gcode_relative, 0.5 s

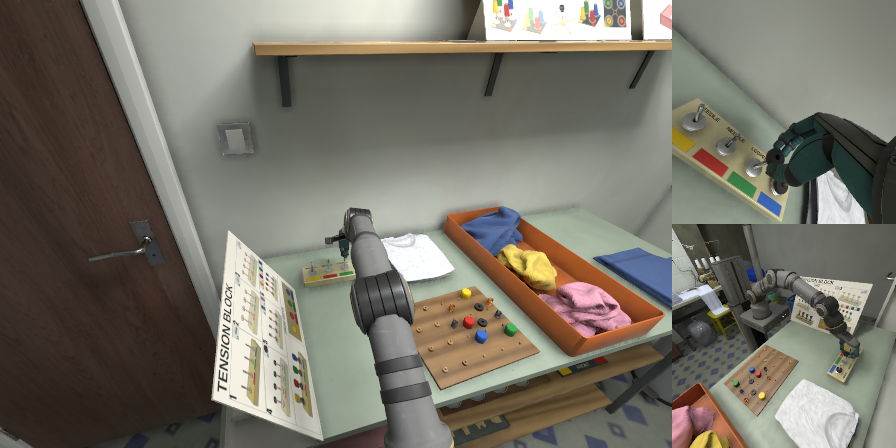R 698 -81 900, 0 0 -100, 99 -12 0, 18, tips 13 23 104, 20 54 105, 5 54 105. Base. Camera 26 135 1482, 80 -22 -56, -27 -96 0

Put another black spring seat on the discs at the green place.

G91 G1 X-0.1 Y0.6 Z-5.9 A0.0 B0.0 C0.0 S3.7
